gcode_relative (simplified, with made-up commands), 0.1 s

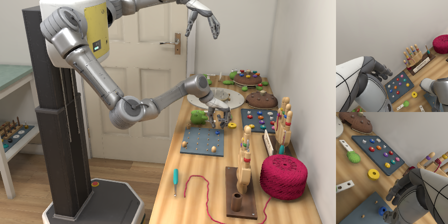R 659 11 58, 0 -1 -100, 95 32 0, 21, tips 16 32 134, 25 69 135, 7 69 135, -11 43 71. L 556 86 440, 0 0 -100, -100 0 0, 104, tips 9 10 133, 25 -112 135, 6 -113 135, -11 -113 131. Base. Camera 720 -1289 731, -20 88 -43, 98 22 0

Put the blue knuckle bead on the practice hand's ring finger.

T1 G91 G1 X0.3 Y-0.1 Z-5.9 A0.0 B0.0 C0.0 S21.4
